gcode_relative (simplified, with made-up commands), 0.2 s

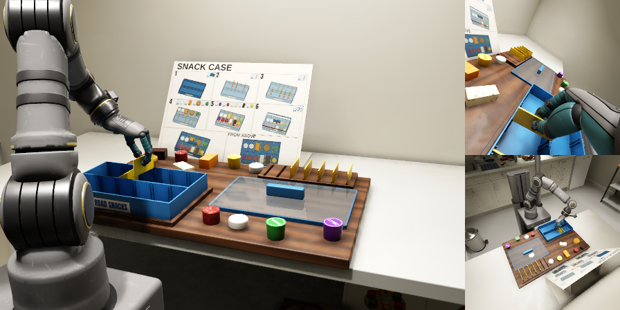R 430 89 97, 21 -10 -97, -13 -99 8, 0, tips 13 34 104, 20 43 105, 4 46 105. Base. Camera -365 -441 406, 88 35 -31, 36 -93 -2

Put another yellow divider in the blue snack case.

G91 G1 X0.9 Y0.4 Z-2.3
